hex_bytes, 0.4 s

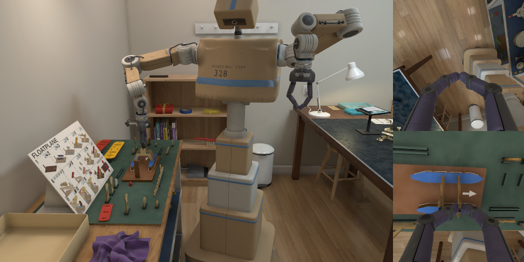R -278 557 1451, 0 100 5, 3 -5 100, 0, tips 0 -5 144, 0 8 145. L 401 275 1141, 0 100 0, -94 0 33, 0, tips 0 9 145, 0 -5 146. Base. Camera 667, 0 31 95, 100 1 0

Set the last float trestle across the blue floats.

8007FF81A800800800FFF8006A98E0800A02970800800800800800800FF9800800800800800800800800800
